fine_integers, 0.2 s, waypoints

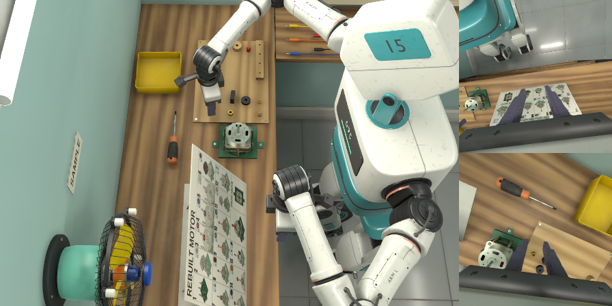R 460 -319 89, 0 -6 -100, 10 -99 6, 40. L 339 177 283, 0 0 -100, 16 99 0, 51. Base. Camera 526 628 1578, -6 -46 -89, -99 14 -1
45993,-31868,8872,30777,1537,-54,4010,33912,17662,28323,-2589,-31304,51,5084,0,0,0

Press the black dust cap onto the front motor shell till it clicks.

39669,-34608,8179,28925,11562,-220,4010,33891,17659,28315,-2590,-31313,32,5084,-52,-2,0
